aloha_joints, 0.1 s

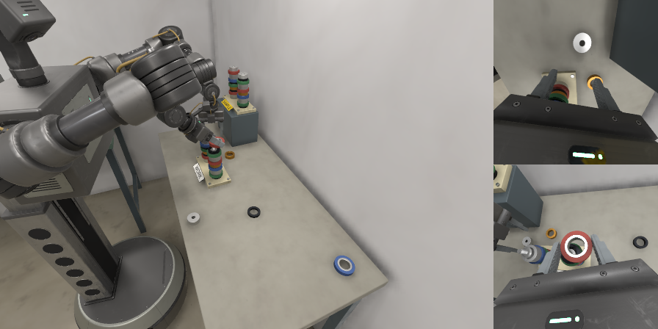R joints 116 5 -107 124 -69 -31 7, 521 4 206, 65 27 -71, 38 -93 0, 57. L joints 109 27 -115 103 -72 12 68, 528 223 109, 1 2 -100, 99 -11 0, 68. Torso joints 697. Base. Camera 457 -729 667, 19 76 -62, 97 -23 1
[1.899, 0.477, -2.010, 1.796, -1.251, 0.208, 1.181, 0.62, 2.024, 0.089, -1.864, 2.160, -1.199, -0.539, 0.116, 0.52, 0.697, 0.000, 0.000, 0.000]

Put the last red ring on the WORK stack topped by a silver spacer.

[1.881, 0.512, -2.040, 1.791, -1.218, 0.192, 1.424, 0.62, 2.040, -0.042, -1.837, 2.073, -1.188, -0.500, 0.123, 0.43, 0.698, 0.000, 0.000, 0.000]
